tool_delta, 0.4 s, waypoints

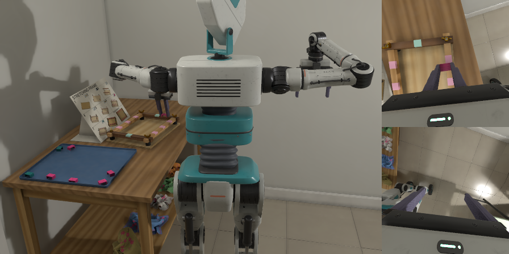R 558 546 1722, 0 100 0, 99 0 -10, 128. L -173 751 2067, 10 96 26, 93 0 -36, 33. Base. Camera 1623, -1 38 93, 100 3 0

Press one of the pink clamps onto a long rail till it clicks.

R500500500 L523514506499501504467
